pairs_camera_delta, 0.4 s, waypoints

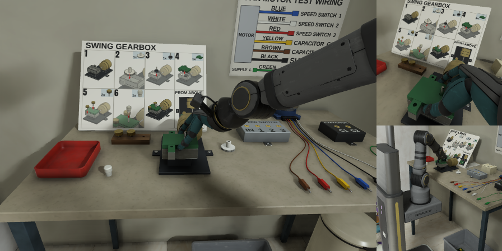R -17 33 528, -63 70 33, -4 -46 89, 34, tips 13 8 105, 13 72 106, 5 36 60. Base. Camera 1179, 4 -90 -42

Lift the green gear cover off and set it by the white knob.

position x=+1 y=-12 z=-6 grip=-16 thumb thumb_x=+1 thumb_y=+17 thumb_z=-2 index index_x=+1 index_y=-16 index_z=-1 middle middle_x=+0 middle_y=+0 middle_z=-4 | base forward=+0 left=+0 turn_left=+0.0
